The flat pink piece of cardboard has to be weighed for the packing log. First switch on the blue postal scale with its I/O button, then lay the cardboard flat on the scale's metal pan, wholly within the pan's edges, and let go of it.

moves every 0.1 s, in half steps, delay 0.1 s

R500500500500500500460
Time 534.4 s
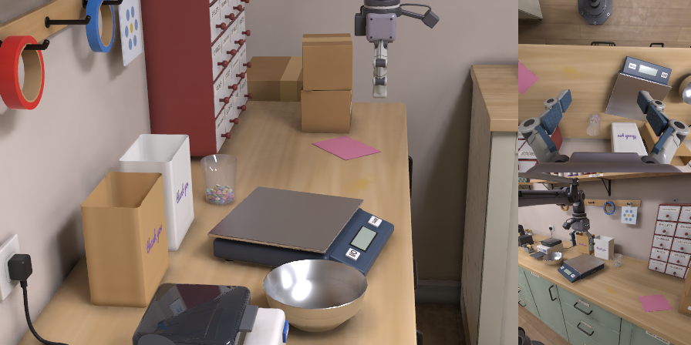C521 R551607632500600500487500401106

R499506489500502503460
R497514472502504504460
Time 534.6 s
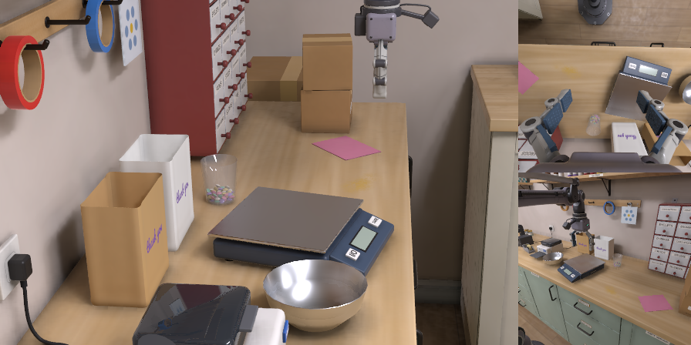C521 R551607632500600500486500401098

R492526448502506507460
R486538428503508512460
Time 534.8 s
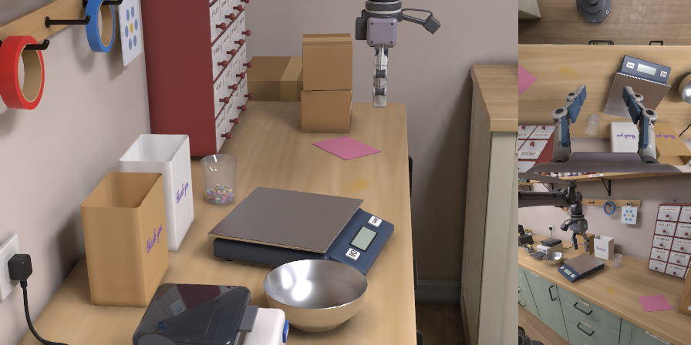C521 R551609628498600501485500401059

R484546414503508515460
R484548406503510515465
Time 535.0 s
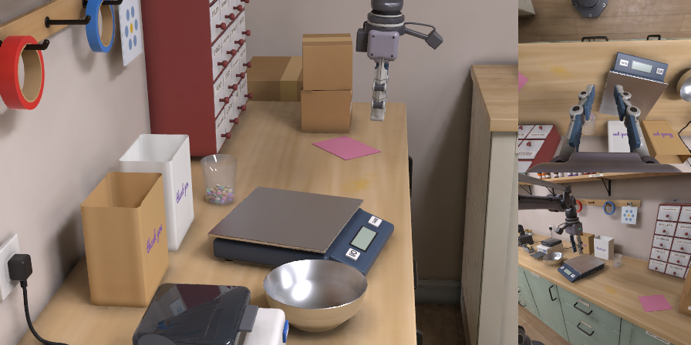C521 R549614620493600502482501402022

R486548405503512515500
R484548404503510515500
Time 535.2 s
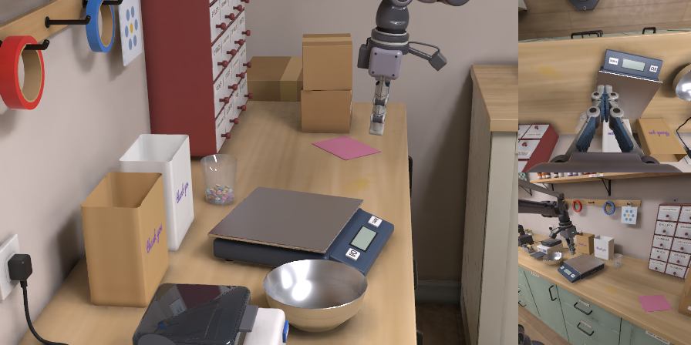C521 R547619610488599504478501403000

R483548405503510515500
R483548405503510515500
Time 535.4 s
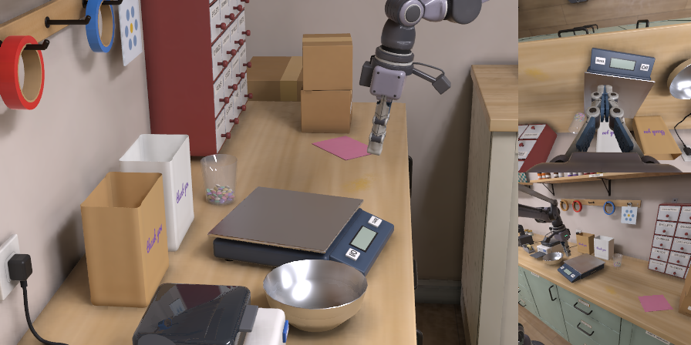C521 R546625599482598506474501403000

R483548405503512515500
R483552408503512515500
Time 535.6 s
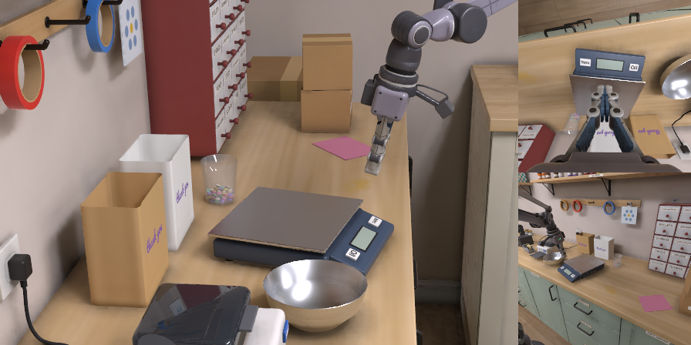C521 R544630589477597509470501405000

R482558420503510512500
R479564433501508511500
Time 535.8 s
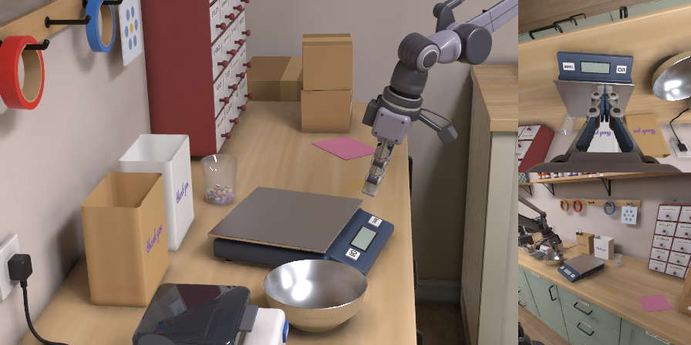C521 R542636579472595511465501406000

R479560456501504508500
R483550479
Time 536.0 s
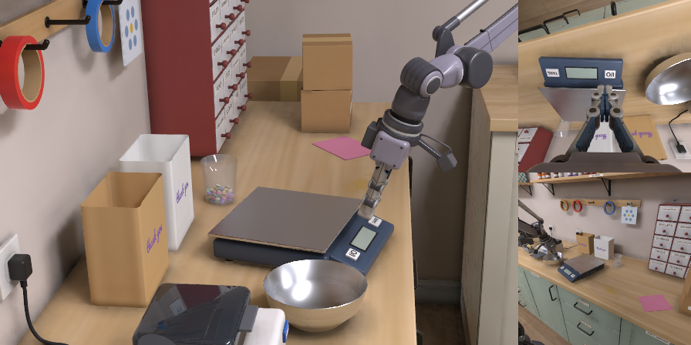C521 R540643573469594513463500407000

R488534496500500500500
R493520502
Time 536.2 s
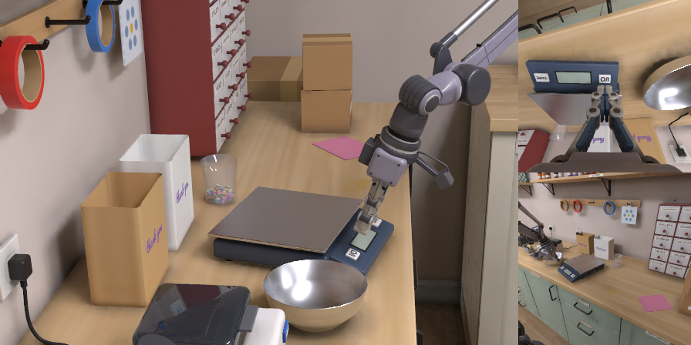C521 R539647571468594513463500407000

R496510502
hold
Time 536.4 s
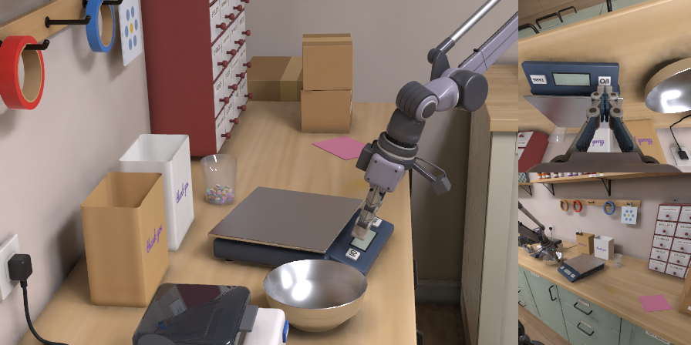C521 R538649572468594513463500407000

R500500500
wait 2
R497516500
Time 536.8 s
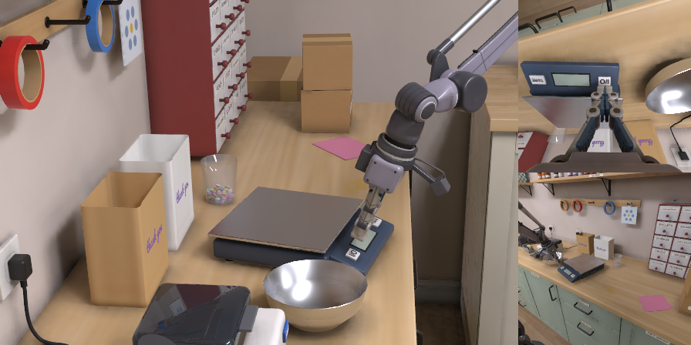C521 R538650572468594513463500407000

R495530503
R493532505
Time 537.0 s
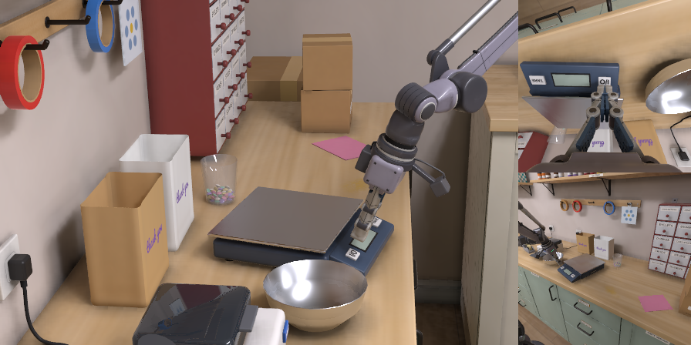C521 R537651572468594513463500407000

R495528503
R494520501
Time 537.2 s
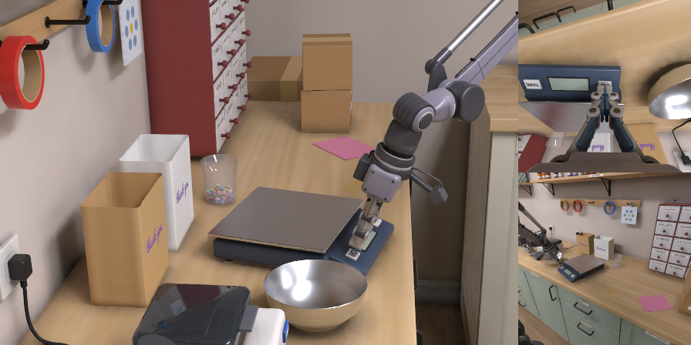C521 R537654572468594513463500407000

R496514502
R496510502
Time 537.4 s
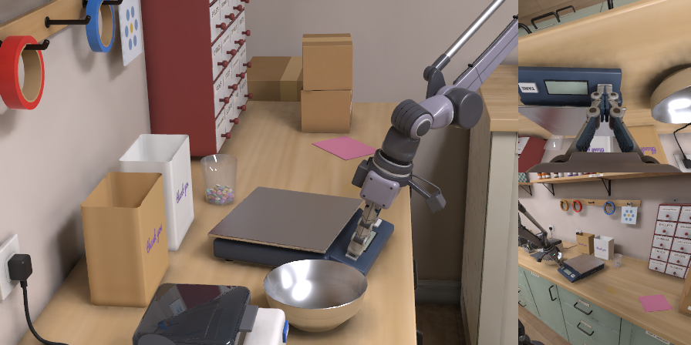C521 R536657572468594513463500407000

R496510502
hold
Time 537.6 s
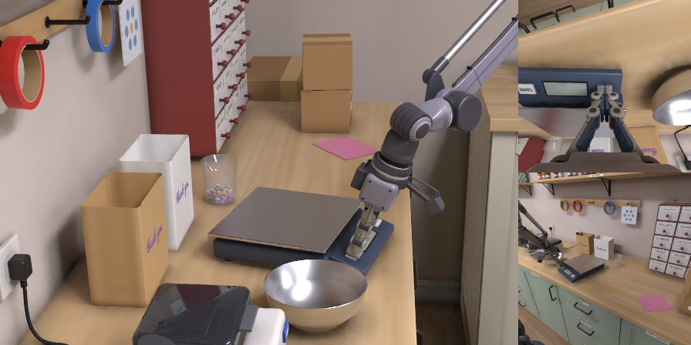C521 R536658573468594513463500407000

hold
hold
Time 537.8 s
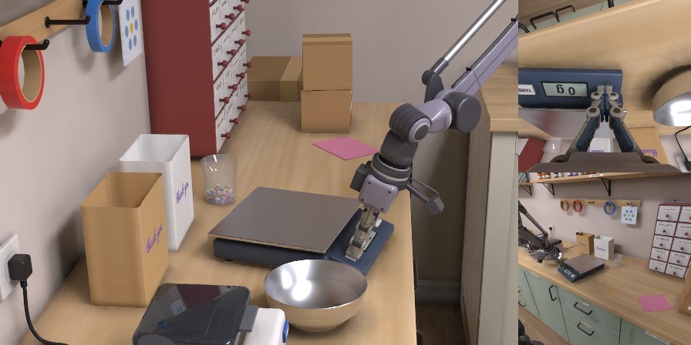C521 R536658573468594513463500407000

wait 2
R504486498
R512466501500502500500
R519450525500504500500
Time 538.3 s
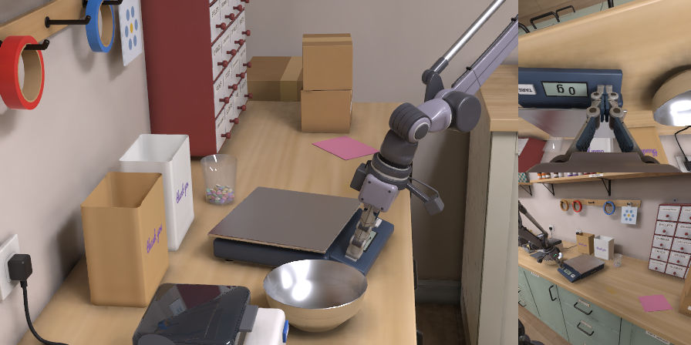C521 R536657572469594513463500407000

R522444553500508500500
R514464582500510500500
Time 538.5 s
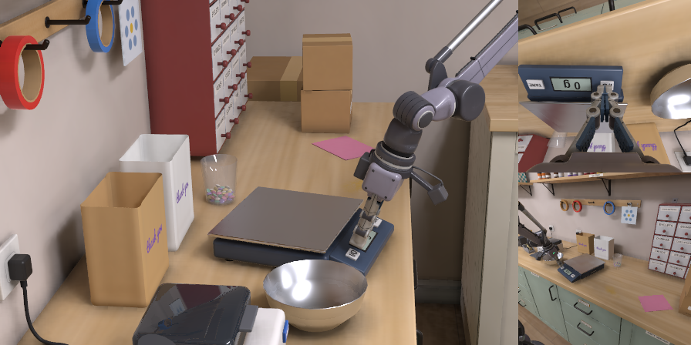C521 R538652574469594513462500408000

R507488602500512500500
R505500611500514500500
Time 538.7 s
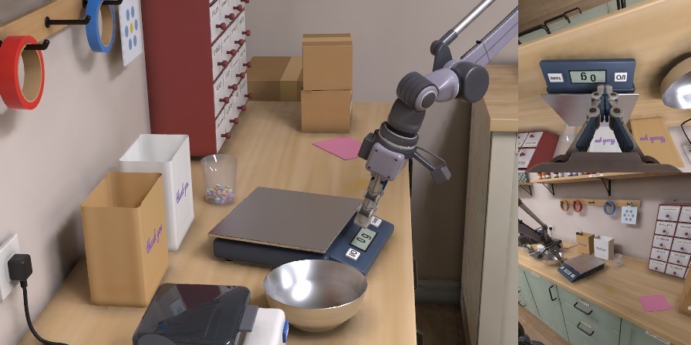C521 R540647583469594514458500409000

R505502611500514500540
R505504611500514500540
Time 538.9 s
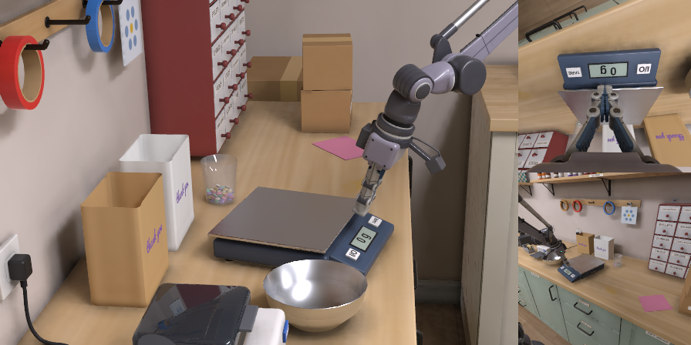C521 R540647594470594515454500411000

R504504612501512498540
R503502609501512498540
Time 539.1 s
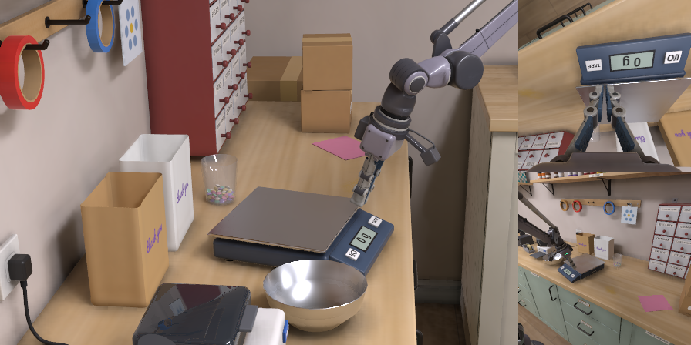C521 R540648606471594517449499414013

R503502609500514500540
R503502609500514500540
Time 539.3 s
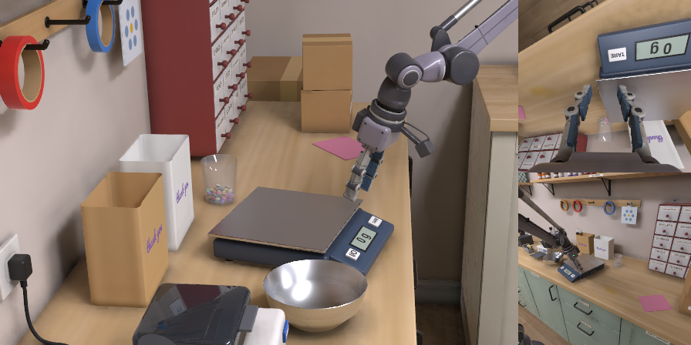C521 R541648618472594518446500416052

R504502612501514498540
R504502612501514498500
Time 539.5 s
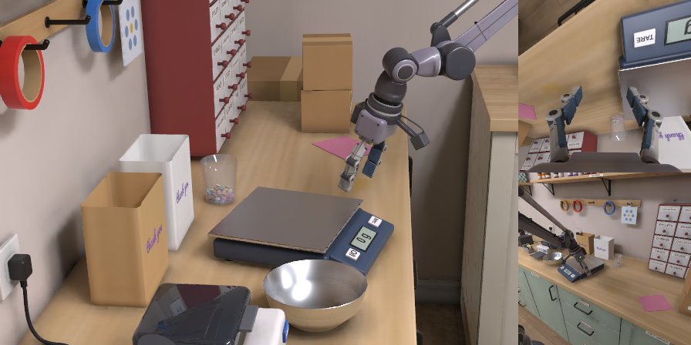C521 R541648630473594519441499419088

R503502609500514500500
R503502609500512500500
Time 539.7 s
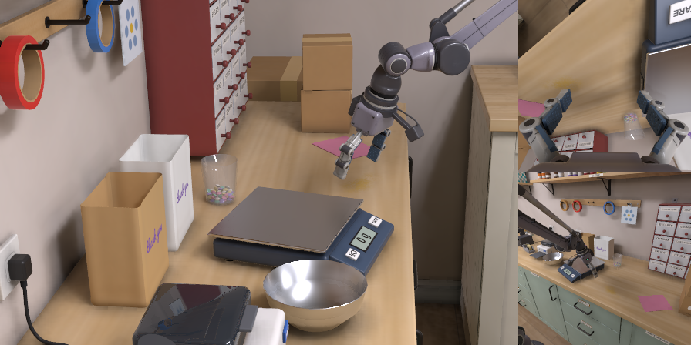C521 R541649642475595520437500422106

R505502611501512498500
R505502611501514498500
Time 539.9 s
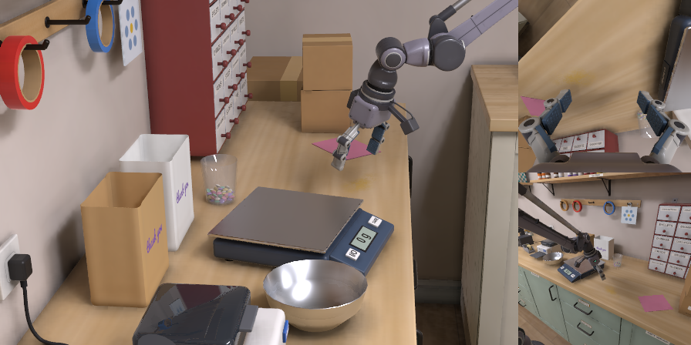C521 R541649654475595521434499425106

R503502609500514500500
R503502609500514500500
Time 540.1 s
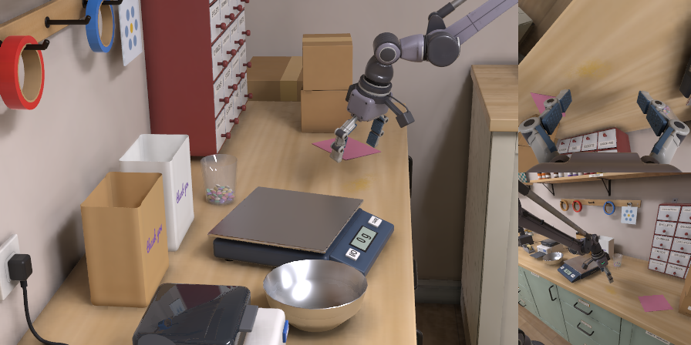C521 R542649666477595522430500429106

R503502609501514498500
R503502609501514498500
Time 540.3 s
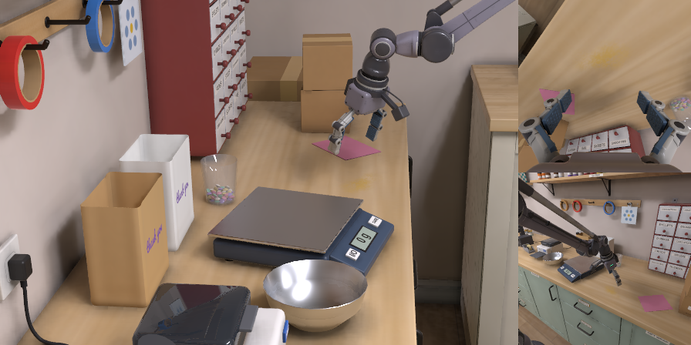C521 R542649678478595523427499432106

R503502609502512501500
R503502609502512501500
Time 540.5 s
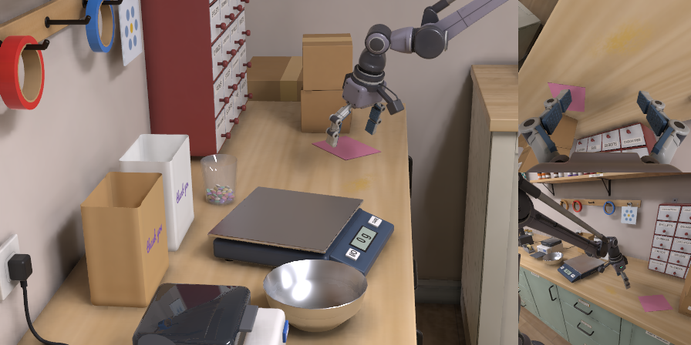C521 R542650690480595524423500436106

R504504612501514498500
R503510609501516498500
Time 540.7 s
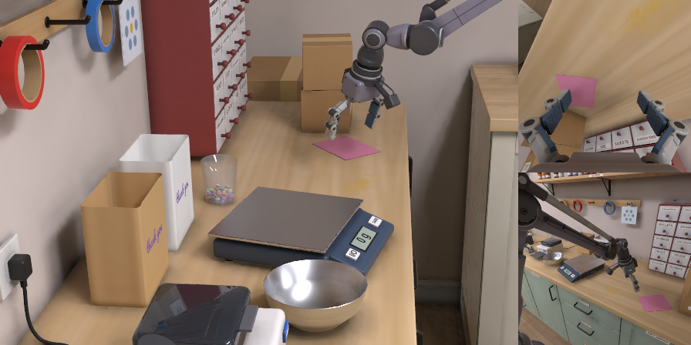C521 R543650701481595525420499439106

R503518606500516500500
R503530594500512500500
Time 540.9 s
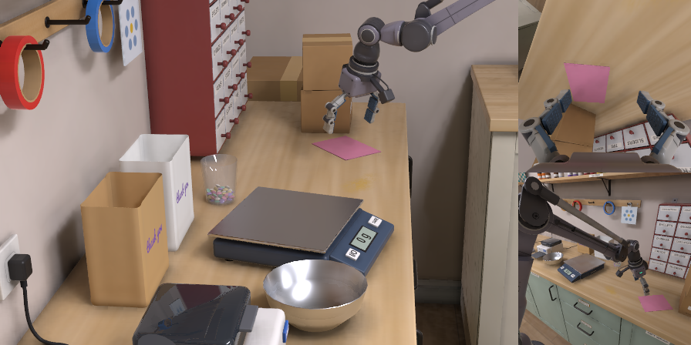C521 R543651713483595526417500444106

R502542578501508498500
R501546547
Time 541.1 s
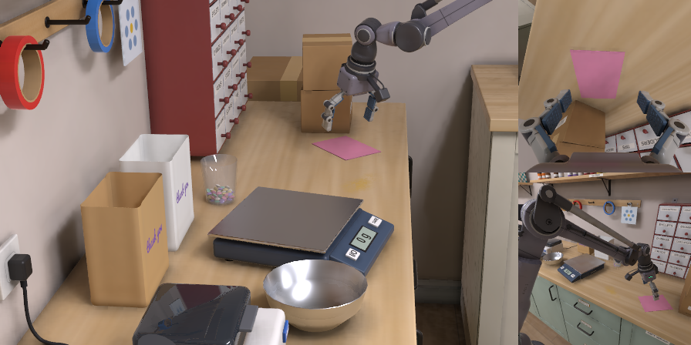C521 R543654724484595526415500448106

R501542521
R501530506
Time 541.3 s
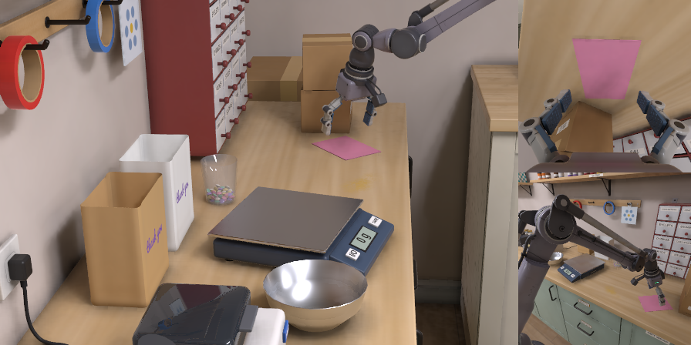C521 R543659730485595526414500449106

R499518502
hold
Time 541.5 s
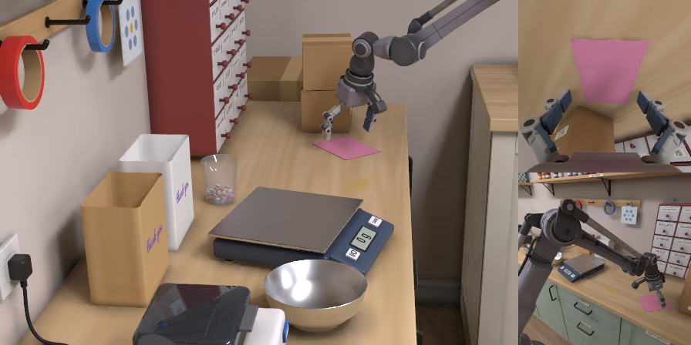C521 R544662731485595527414501449106

hold
R501500498
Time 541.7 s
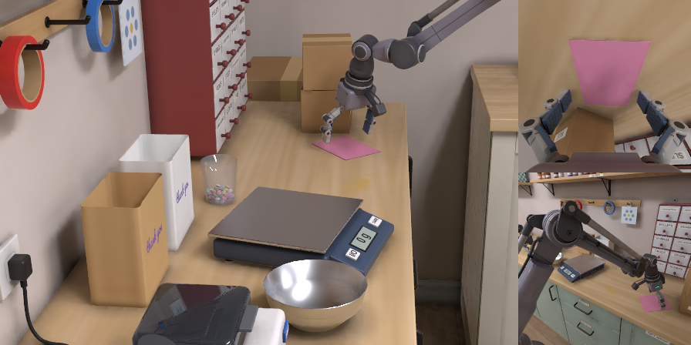C521 R543663731485595527414501449106

hold
hold
hold
